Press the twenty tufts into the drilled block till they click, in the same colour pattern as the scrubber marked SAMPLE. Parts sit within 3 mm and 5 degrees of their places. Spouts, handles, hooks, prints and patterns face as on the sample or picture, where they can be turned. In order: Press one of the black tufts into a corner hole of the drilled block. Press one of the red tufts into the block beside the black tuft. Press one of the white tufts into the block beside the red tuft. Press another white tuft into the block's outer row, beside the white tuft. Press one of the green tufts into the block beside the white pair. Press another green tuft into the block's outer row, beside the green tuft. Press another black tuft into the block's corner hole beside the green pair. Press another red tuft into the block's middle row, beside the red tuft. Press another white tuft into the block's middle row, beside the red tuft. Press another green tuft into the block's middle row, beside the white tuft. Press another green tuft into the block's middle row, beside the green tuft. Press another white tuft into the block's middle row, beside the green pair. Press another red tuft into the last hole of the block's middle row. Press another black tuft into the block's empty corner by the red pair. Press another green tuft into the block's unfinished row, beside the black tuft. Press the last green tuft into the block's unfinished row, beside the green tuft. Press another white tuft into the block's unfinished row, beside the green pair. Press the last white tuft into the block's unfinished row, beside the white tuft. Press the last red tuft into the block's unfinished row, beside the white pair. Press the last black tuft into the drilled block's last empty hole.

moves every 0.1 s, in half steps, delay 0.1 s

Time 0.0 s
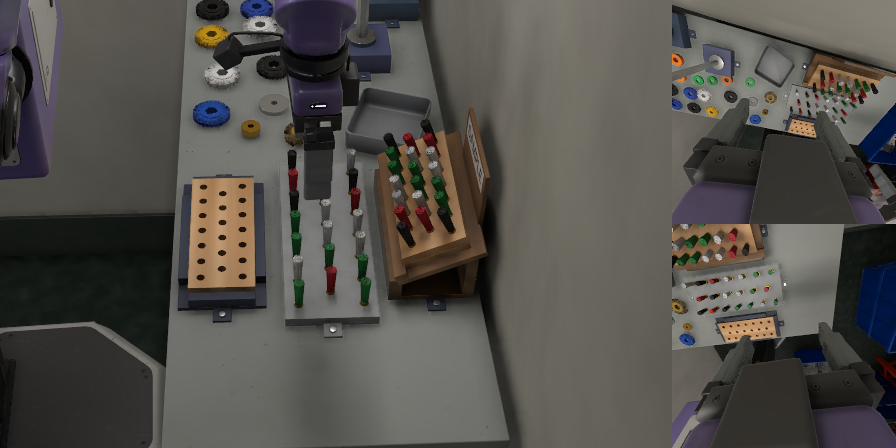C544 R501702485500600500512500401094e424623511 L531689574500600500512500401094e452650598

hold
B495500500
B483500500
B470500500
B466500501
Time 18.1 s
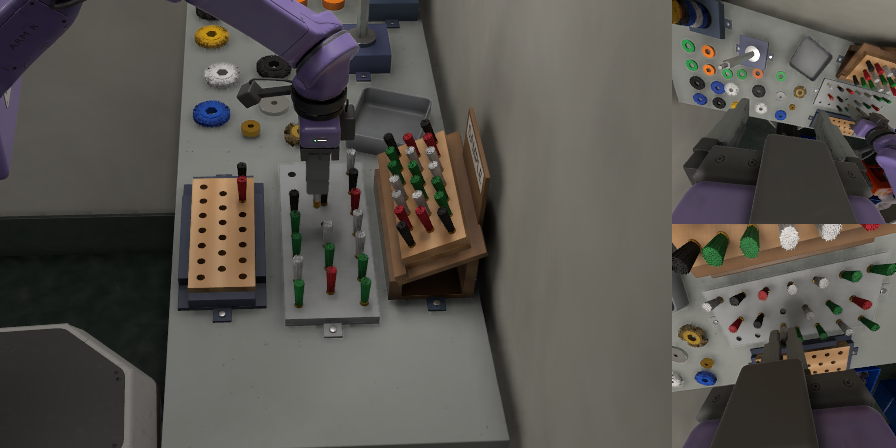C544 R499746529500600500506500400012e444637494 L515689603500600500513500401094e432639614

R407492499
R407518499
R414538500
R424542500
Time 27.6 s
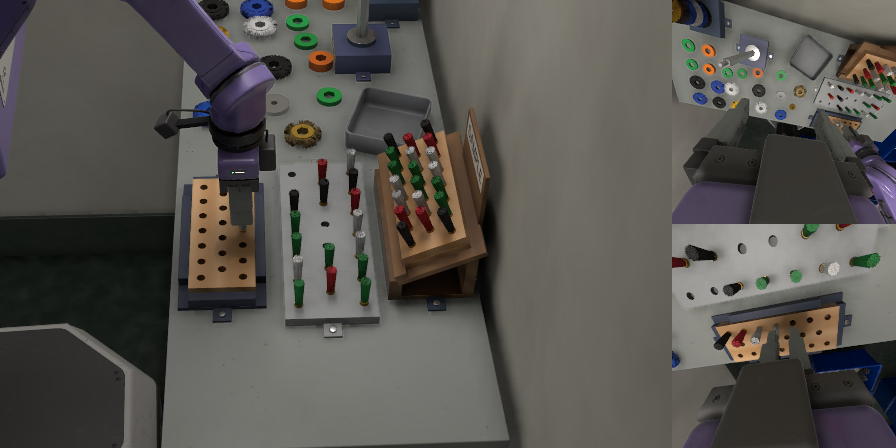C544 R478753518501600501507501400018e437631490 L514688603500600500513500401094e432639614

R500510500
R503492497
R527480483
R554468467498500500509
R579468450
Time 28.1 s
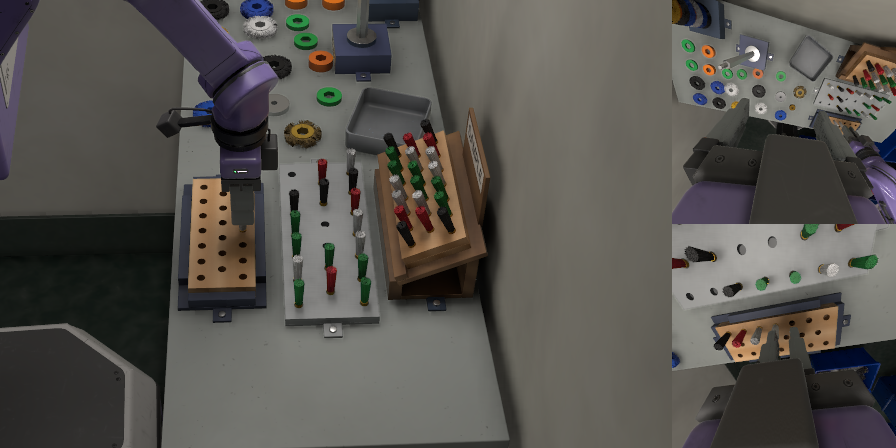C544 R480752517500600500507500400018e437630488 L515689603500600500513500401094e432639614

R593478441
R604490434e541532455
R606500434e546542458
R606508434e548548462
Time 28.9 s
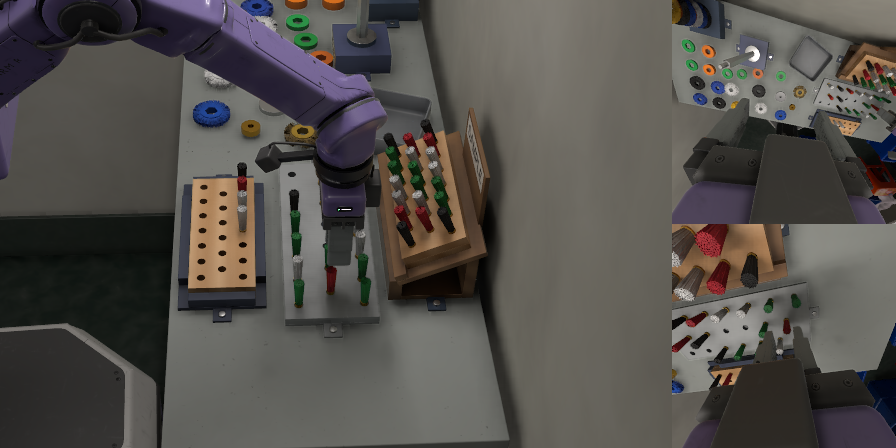C544 R513751496499600500507500400028e452645475 L515688603500600500513500401094e432639614

R527556485
R506542499
R499522502
hold
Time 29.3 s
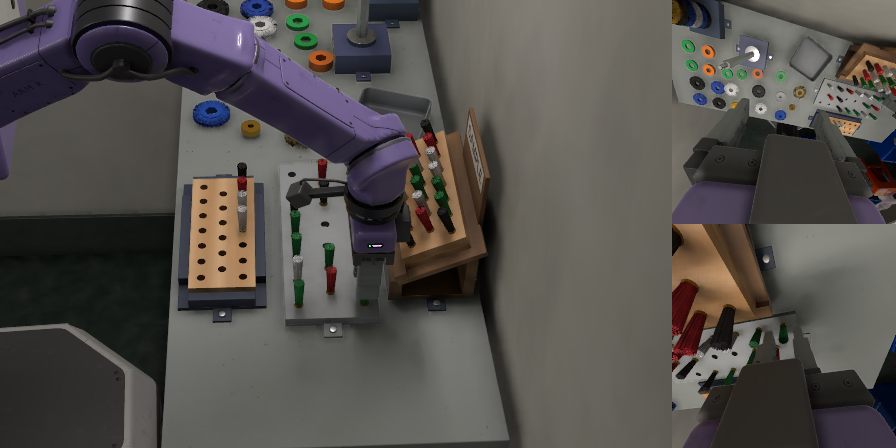C544 R518759492499600500507500400028e456651475 L515689603500600500513500401094e432639614

hold
hold
R500500500500500500473
hold
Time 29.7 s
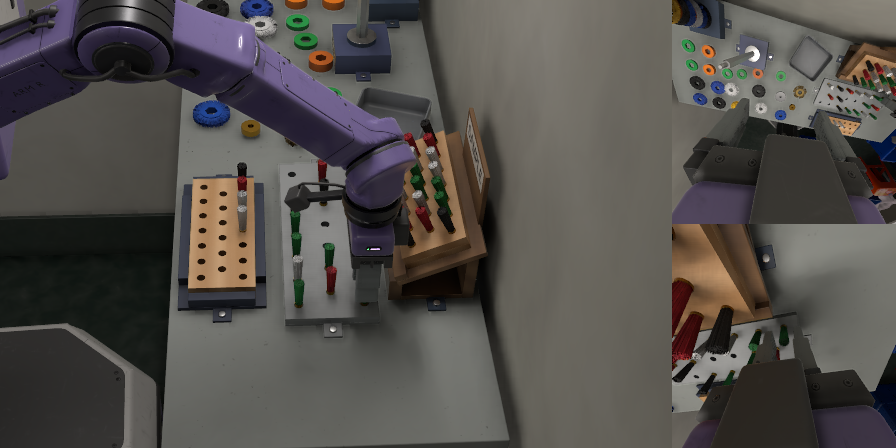C544 R518760493500600500507500400026e456651475 L515689603500600500513500401094e432639614

hold
hold
R500494500
R500468500
R497436503
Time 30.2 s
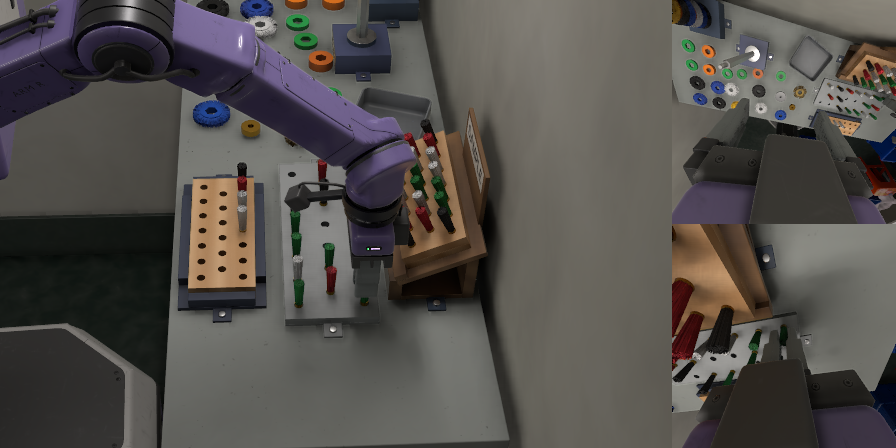C544 R518759493500600500507500400012e456650475 L515689603500600500513500401094e432639614

R475414514
R447410529
R418432542500500500500
R403458550
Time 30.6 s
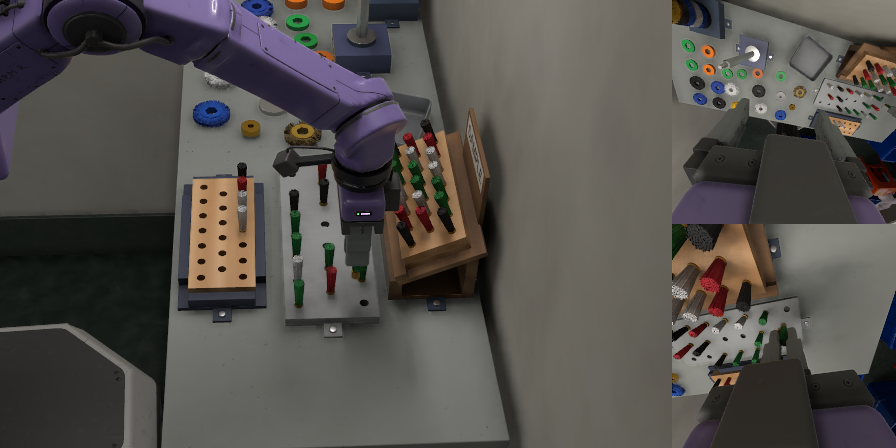C544 R511744496500600500507500400012e447639475 L515689603500600500513500401094e432639614

R396490554e447450519
R396512556e458462522
R394530556e468472530
R396538556e474476537
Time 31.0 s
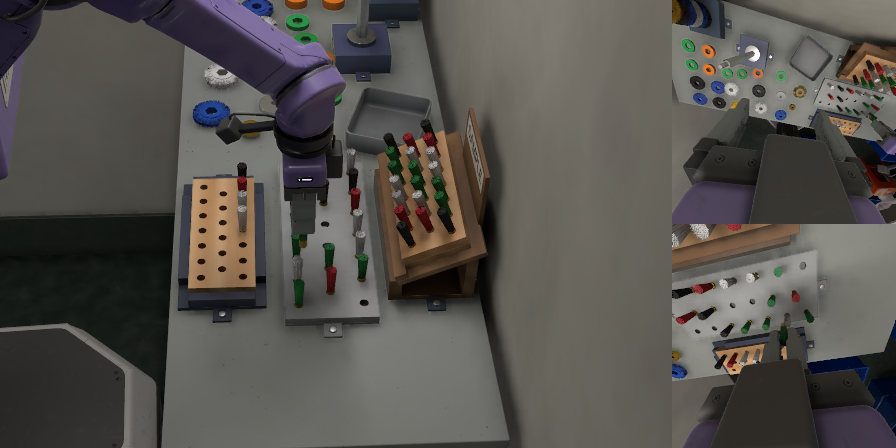C544 R494744506500600500507500400012e438632479 L515689603500600500513500401094e432639614

R403538552e479482542
R416534545e485488539
R445524527
hold
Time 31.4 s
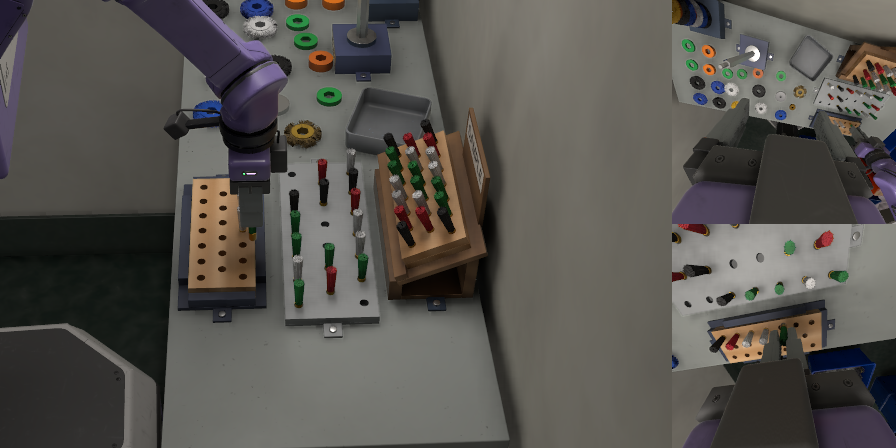C544 R479751514500600500507500400012e435629486 L515689603500600500513500401094e432639614

hold
R500500500
hold
hold
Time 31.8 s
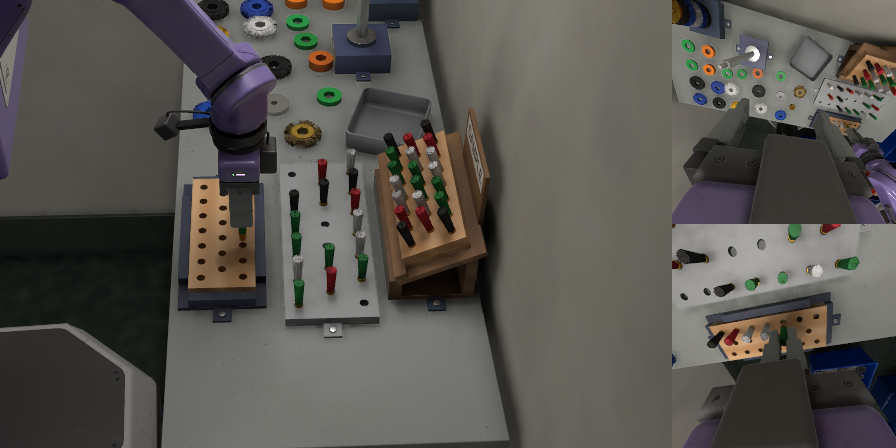C544 R478751514500600500506500400012e435629486 L515689603500600500513500401094e432639614

hold
hold
R500500502
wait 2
R500508500
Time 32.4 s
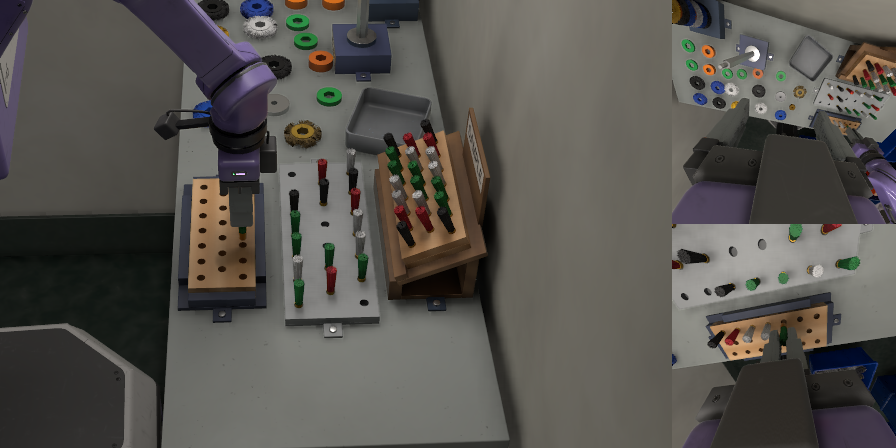C544 R478751514500600500506500400012e435629487 L515689603500600500513500401094e432639614

R500518500
R500532500
R500538500
R500530500
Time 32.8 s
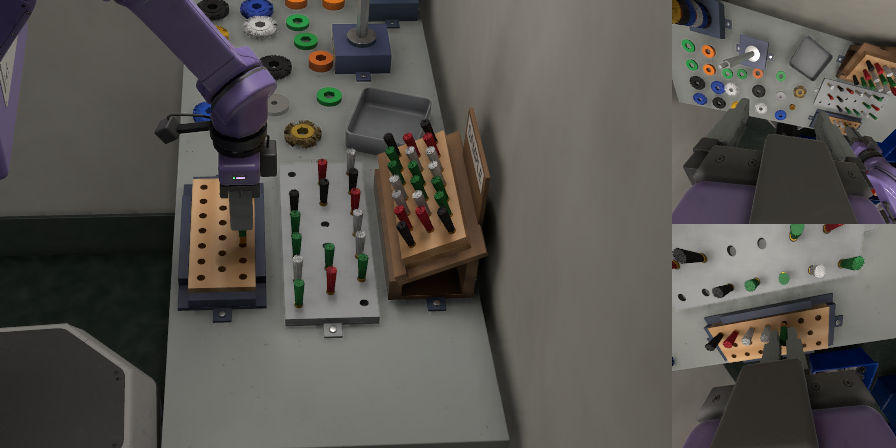C544 R478754514500600500506500400013e438631488 L515689603500600500513500401094e432639614

hold
hold
hold
hold
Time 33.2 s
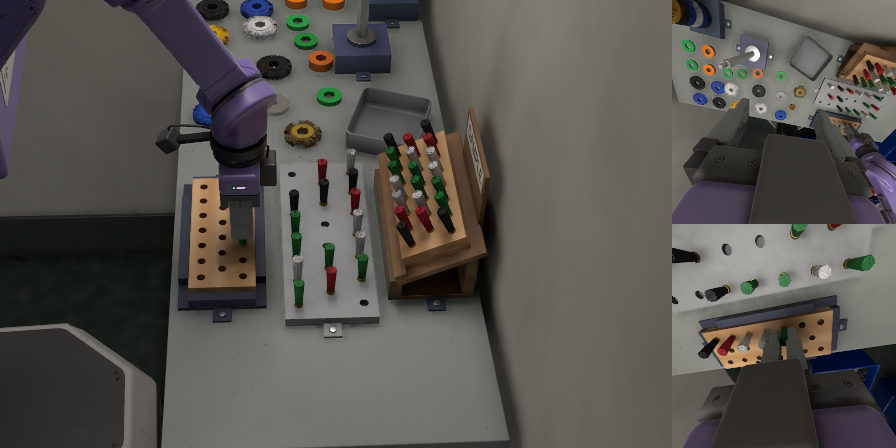C544 R478757514500600500507500400012e439632489 L515689603500600500513500401094e432639614

R500502498500500500510
R500502498500500500506
hold
R500500500
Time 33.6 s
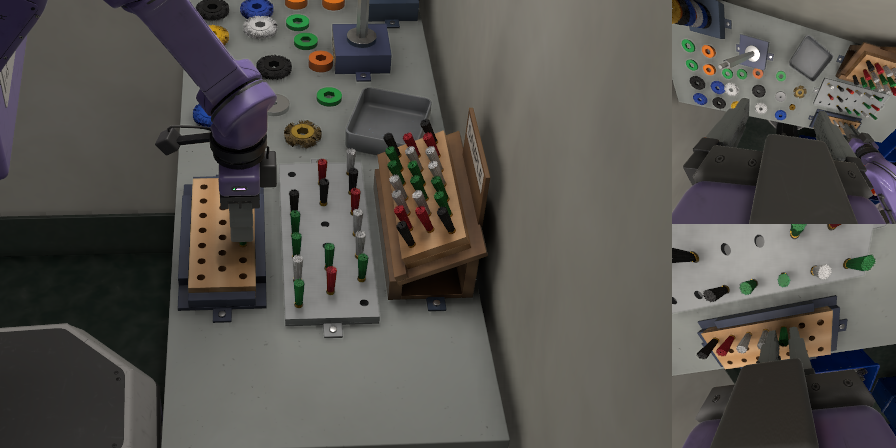C544 R478757514500600500507500400018e439632489 L515689603500600500513500401094e432639614

R500496500
R500474500
R501454498
R501458487
R501482477
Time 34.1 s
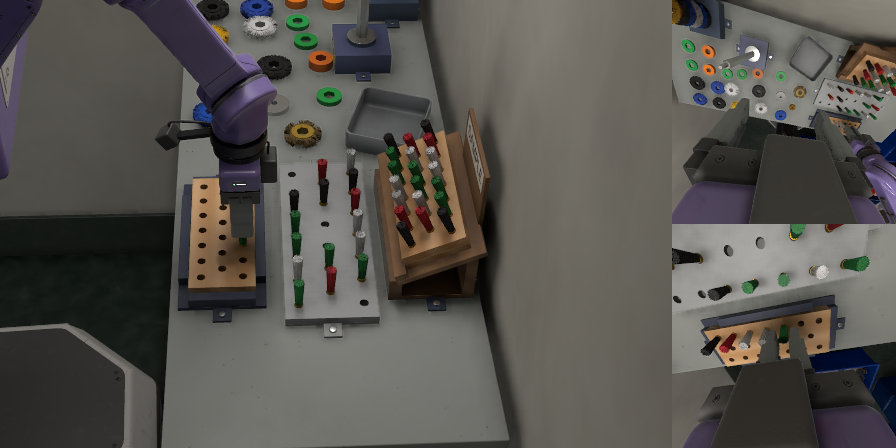C544 R478753514500600500507500400018e436629487 L515689603500600500513500401094e432639614

R501508477
R501524485
R501530496
R500530500
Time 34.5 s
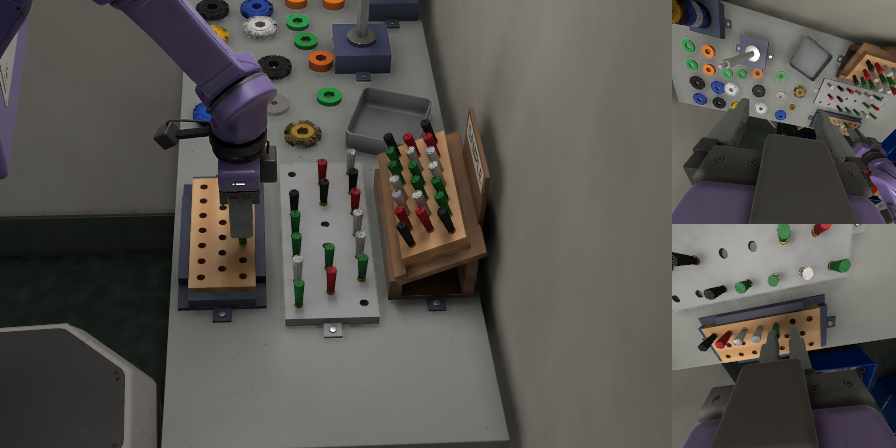C544 R478753511500600500507500400018e436630486 L515689603500600500513500401094e432639614

R500528500
hold
hold
hold
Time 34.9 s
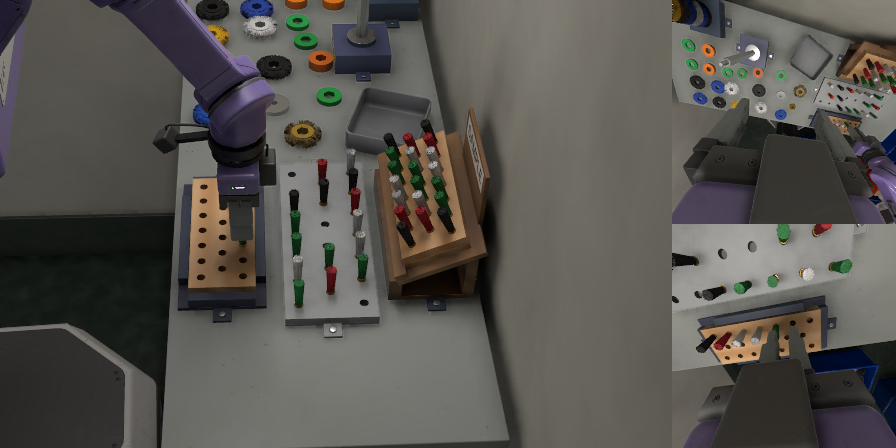C544 R478753511501600501507501400018e437630485 L514688603500600500513500401094e432639614

hold
R500510500
R503494497
R517482484
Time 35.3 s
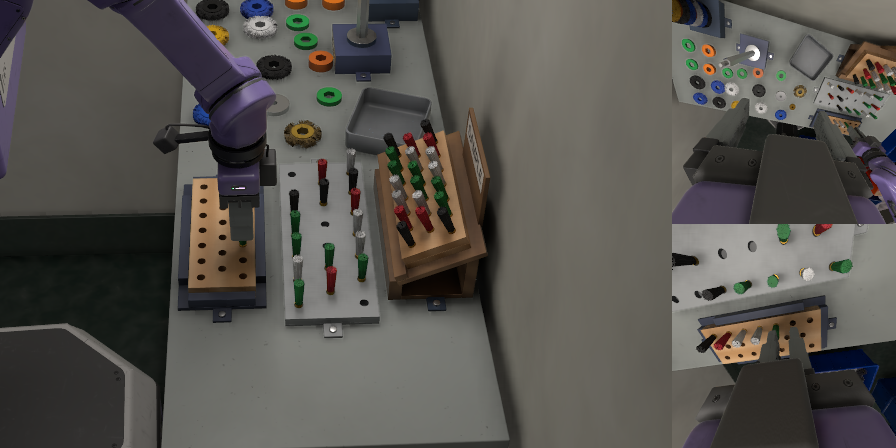C544 R478753511500600501507501400018e437630485 L515689603500600500513500401094e432639614

R531472468498500500509
R546472450
R554482442
R563496436e522520456
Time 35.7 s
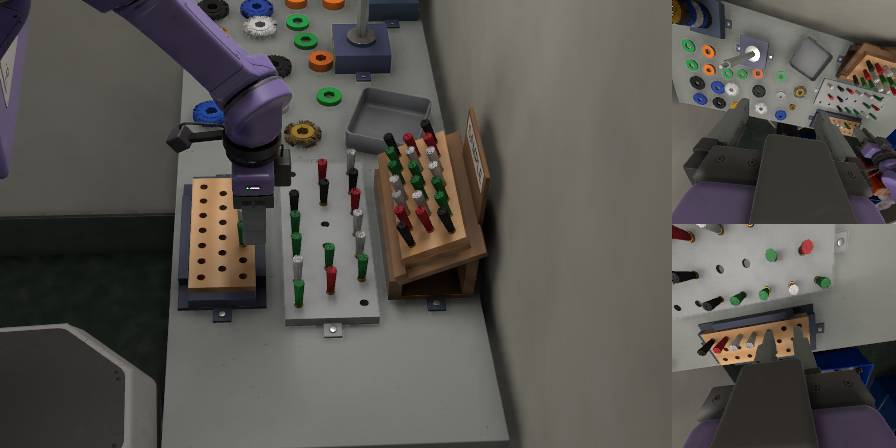C544 R485749504500600500507500400027e436630479 L515688603500600500513500401094e432639614

R563510436e530528460
R558524441e535532465
R550534449e538536477
R531548468e539536491
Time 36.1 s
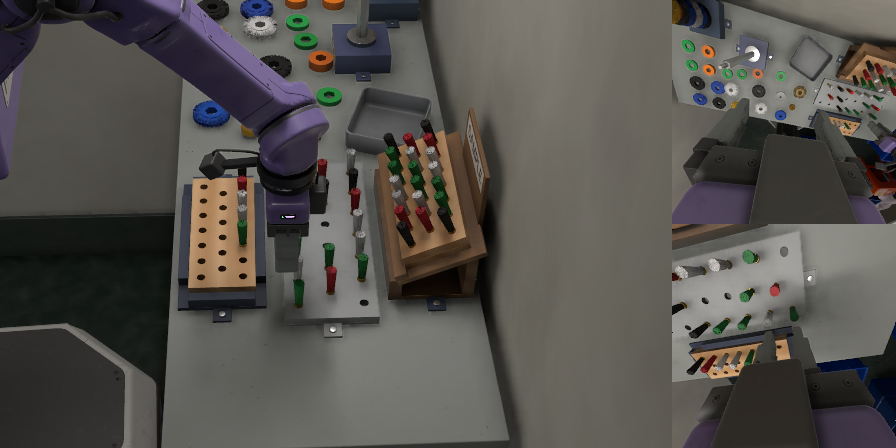C544 R495752494499600500507501400027e442635473 L515689603500600500513500401094e432639614

R517556484e535534502
R503544495e524522507
Re512510505
hold
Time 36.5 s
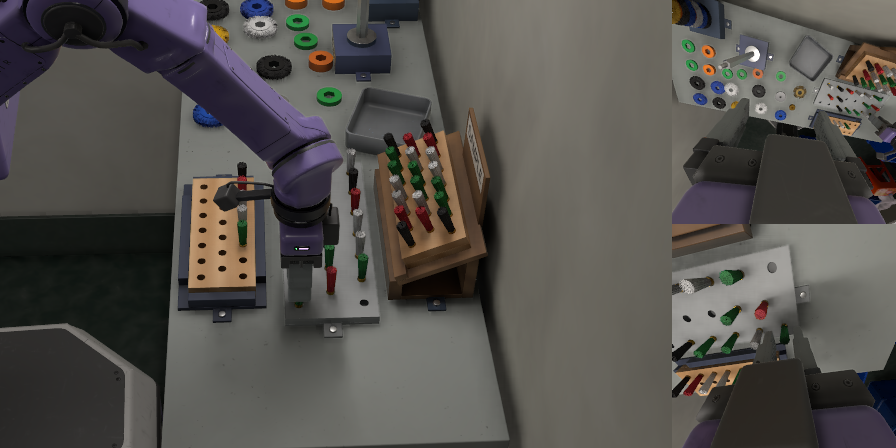C544 R497760491499600500507500400027e447640473 L515689603500600500513500401094e432639614

hold
R500500500
hold
R500500502500500500473
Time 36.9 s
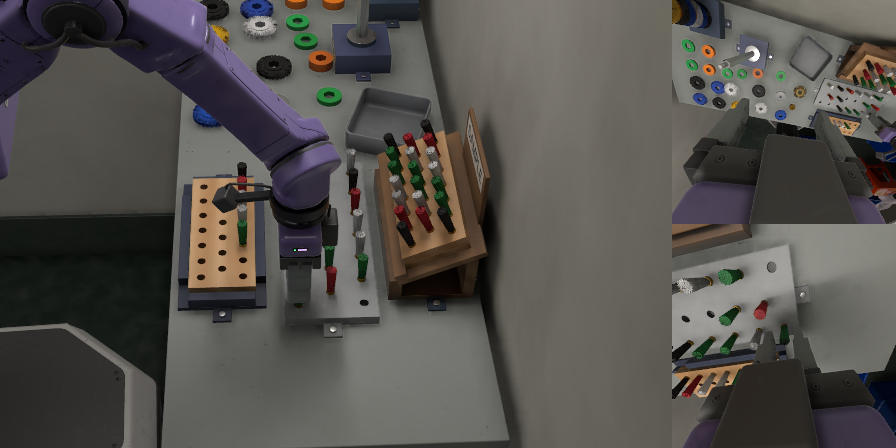C544 R497760491500600500507500400027e447640473 L515689603500600500513500401094e432639614

R500500500
hold
R500500500
R500492500
R500478500
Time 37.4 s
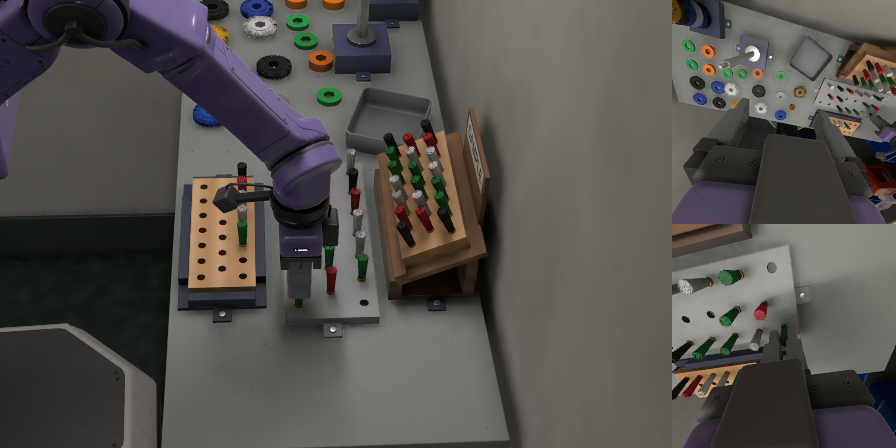C544 R497760491500600500507500400012e447640473 L515689603500600500513500401094e432639614

R488462511
R467454526
R442456549
R424464561
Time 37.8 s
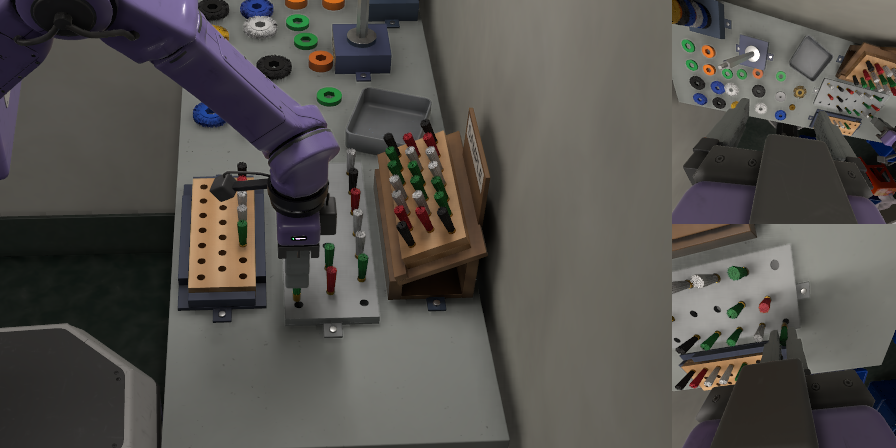C544 R494754494500600500507500400012e441634475 L515689603500600500513500401094e432639614

R419480566
R425494563
R442504549
R467504526
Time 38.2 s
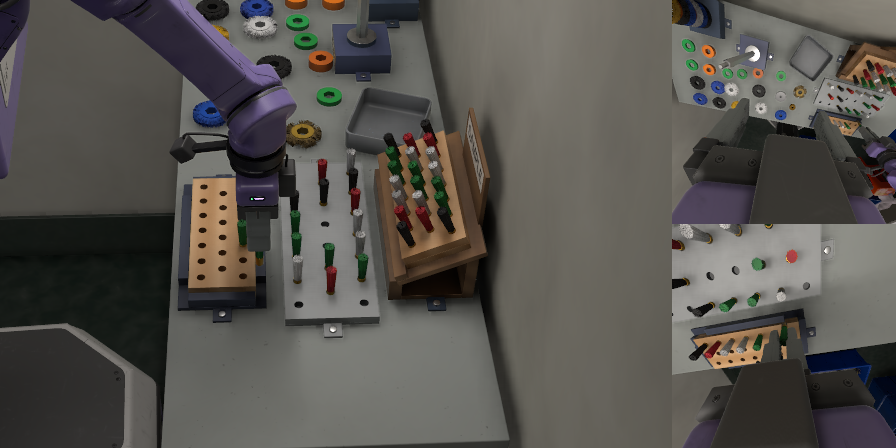C544 R481750505500600500507500400012e435629482 L515689603500600500513500401094e432639614

hold
R496502501
hold
hold
